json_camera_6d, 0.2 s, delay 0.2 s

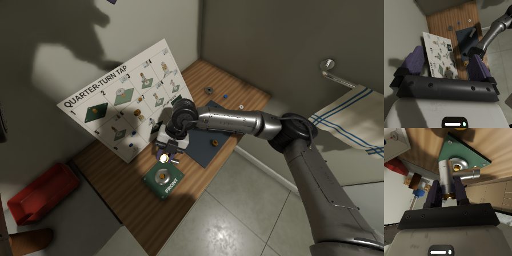R -95 94 483, -43 77 48, 90 33 27, 28. L -132 -233 191, 50 -12 86, 49 86 -16, 94. Base. Head -4 62. Camera 575, 0 -48 -88
{"right": {"position": [-0.095, 0.094, 0.483], "rotation": [-0.053, -0.547, 0.836, 0.902, 0.332, 0.275], "gripper": 0.028}, "left": {"position": [-0.132, -0.233, 0.191], "rotation": [0.715, -0.500, -0.489, 0.489, 0.857, -0.162], "gripper": 0.094}, "base": [0.000, 0.000, 0.000], "head": [-0.077, 1.075]}

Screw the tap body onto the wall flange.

{"right": {"position": [-0.105, 0.129, 0.467], "rotation": [0.274, -0.269, 0.923, 0.894, 0.425, -0.142], "gripper": 0.000}, "left": {"position": [-0.132, -0.233, 0.191], "rotation": [0.715, -0.499, -0.489, 0.489, 0.857, -0.161], "gripper": 0.094}, "base": [0.000, 0.000, 0.000], "head": [-0.074, 1.073]}
